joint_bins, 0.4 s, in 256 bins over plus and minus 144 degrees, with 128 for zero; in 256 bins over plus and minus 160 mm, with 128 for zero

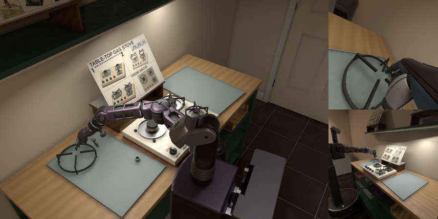R joints 85 34 -97 60 101 -42 -17, 660 -151 893, 2 2 -100, 79 61 3, 60, tips 12 -10 103, 13 89 104, 5 36 63, -8 33 55, -18 33 50. Torso joints 629. Base. Camera -84 494 1873, 35 -69 -64, -89 -46 0

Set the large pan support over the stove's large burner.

126 127 129 127 128 129 127 190 128 128 128 128 128 128 128 128 128 128 128 128 128 128 128 128 128 128 128
